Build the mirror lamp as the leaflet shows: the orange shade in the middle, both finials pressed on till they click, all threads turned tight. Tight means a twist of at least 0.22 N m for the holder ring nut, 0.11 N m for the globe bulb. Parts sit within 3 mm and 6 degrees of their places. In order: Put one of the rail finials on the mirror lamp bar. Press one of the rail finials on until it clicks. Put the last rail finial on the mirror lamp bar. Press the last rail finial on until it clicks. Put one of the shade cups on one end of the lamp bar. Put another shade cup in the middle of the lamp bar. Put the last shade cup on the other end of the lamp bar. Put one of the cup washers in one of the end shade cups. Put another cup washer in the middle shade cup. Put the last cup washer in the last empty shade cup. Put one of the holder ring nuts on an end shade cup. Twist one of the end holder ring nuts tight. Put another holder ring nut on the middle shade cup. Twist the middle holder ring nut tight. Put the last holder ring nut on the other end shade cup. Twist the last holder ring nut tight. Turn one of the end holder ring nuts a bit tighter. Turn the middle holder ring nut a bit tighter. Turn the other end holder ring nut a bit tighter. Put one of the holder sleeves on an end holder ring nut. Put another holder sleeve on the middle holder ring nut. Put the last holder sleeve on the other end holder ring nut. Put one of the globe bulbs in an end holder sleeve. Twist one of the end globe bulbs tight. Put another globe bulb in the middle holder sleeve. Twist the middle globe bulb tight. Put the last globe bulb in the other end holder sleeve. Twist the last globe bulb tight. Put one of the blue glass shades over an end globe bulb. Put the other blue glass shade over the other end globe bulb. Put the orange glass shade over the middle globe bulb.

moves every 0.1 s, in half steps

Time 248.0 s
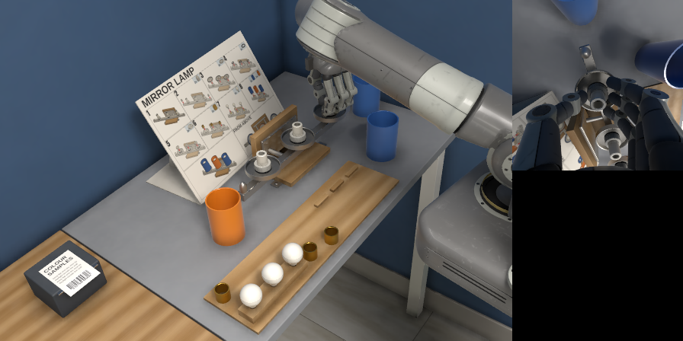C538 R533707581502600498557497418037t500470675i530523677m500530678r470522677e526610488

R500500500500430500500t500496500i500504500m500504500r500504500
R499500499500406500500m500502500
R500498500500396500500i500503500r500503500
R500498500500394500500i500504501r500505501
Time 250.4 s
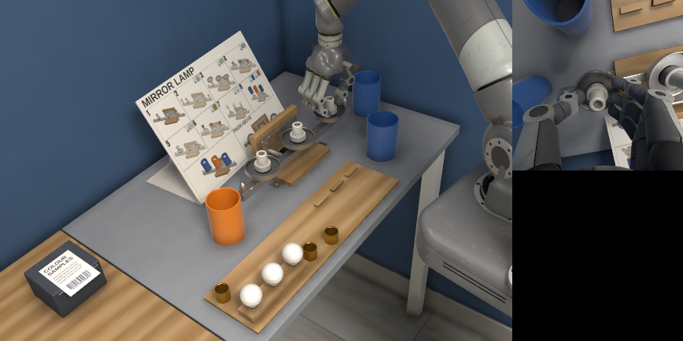C538 R533707581497600498418497443044t500465676i530532678m500533678r470532678e572584508

R500498500500440500500
hold
hold
hold
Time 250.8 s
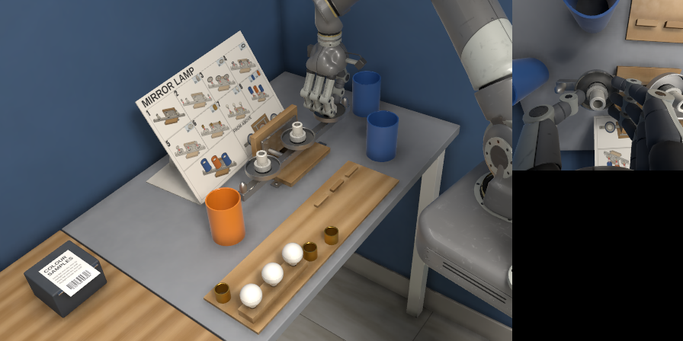C538 R533707581498600497436497423044t500465676i530532678m500533678r470532678e574585509

R500500500500502500500t500504500i500496500m500495500r500496500
R500500500500504500500
R500500500500506500500t500504500i500495500r500496500
R500500500500508500500t500504500i500496500m500496500r500496500
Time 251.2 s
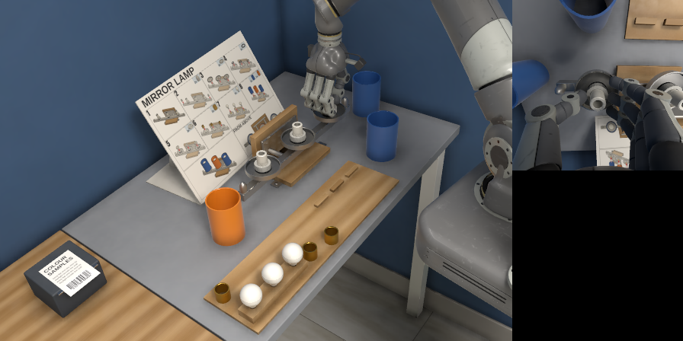C538 R533707581498600497433497425036t500469676i530527678m500528678r470528678e574585509

R500500500500518500500t500504500m500496500r500496500
R500500500500534500500t500502500i500499500m500499500r500500501
R500502497500564500500t500503499m500498500r500501500e476496487
R500504497500594500500m500498499r500501500
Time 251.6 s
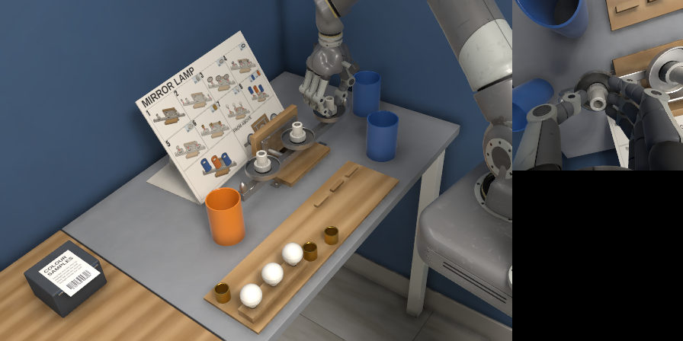C538 R533707581497600498415497448034t500470676i530526678m500527678r470526678e571584508

R499502499500604500500t500505499i500498500m500496499r500498499
R499504499500606500500
R500504500500606500500
R499502499500606500500
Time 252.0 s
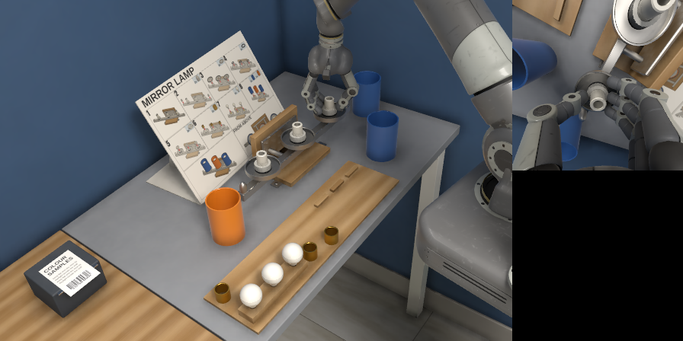C538 R533707581497600501404497526033t500471675i530524678m500527678r470525677e564584503

R499502499500606500500
R499502499500606500500
R499502499500606500500
R499502501500606500500e451516478
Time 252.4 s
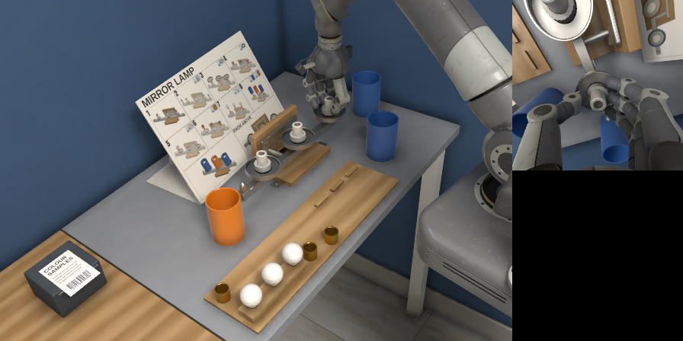C538 R533707581498600503464497593033t500472676i530524678m500527678r470525677e556584499

R499502501500606500500
R497502500500606500500
R500502500500606500500
R500502500500606500500
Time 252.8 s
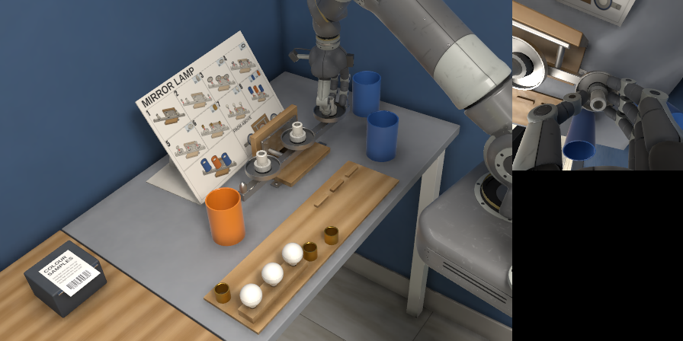C538 R533707581501600503544497590033t500472676i530524678m500528678r470525677e546589494

R499502501500606500500
R499502501499606499500
R500502500499606499500
R500502500500606500500
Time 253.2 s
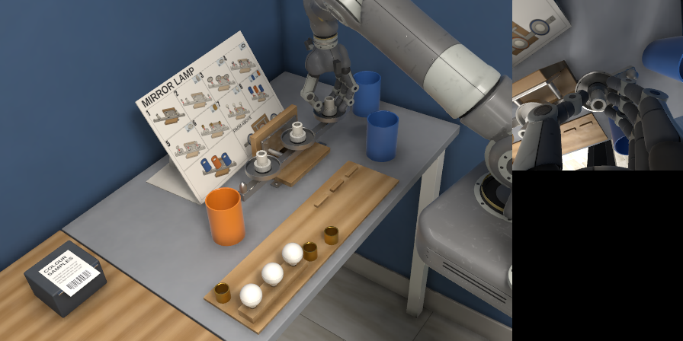C538 R533707581503600501596497529032t500472676i530524678m500528678r470525677e537596491

R500502500500606500500
R501502501500606500500e463544491
R501504501500606500500
R501504499500606500500
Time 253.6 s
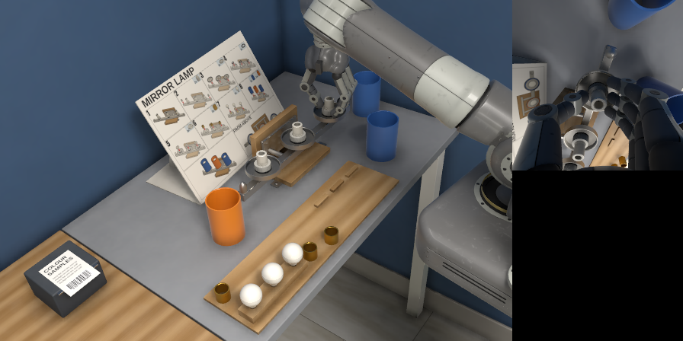C538 R533707581503600499586497449032t500472675i530524678m500527678r470525677e530604489

R501502499499606499500
R503504500499598499500
R503504500500560500500i500499499m500496499r500499500
R503504500500520500500
